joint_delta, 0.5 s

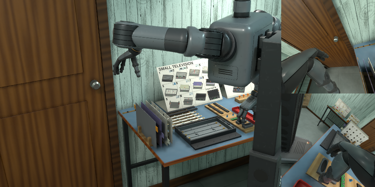R joints -54 39 6 107 89 -53 -100, 117 -393 56, 0 0 -100, 49 87 0, 73, tips 17 2 124, 28 91 125, 6 92 125, -13 40 67. L joints 88 57 -85 100 -117 63 -109, 586 62 403, 0 0 -100, -100 0 0, 96, tips 17 13 122, 29 -106 123, 6 -107 125, -18 -107 121. Torso joints 866. Base. Camera -432 1310 968, 56 -73 -39, -81 -59 -5

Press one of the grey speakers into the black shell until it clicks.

R533485478452494510474501t500500500i500500500m500500500r500500500 L500499500499500500500500 B500500500
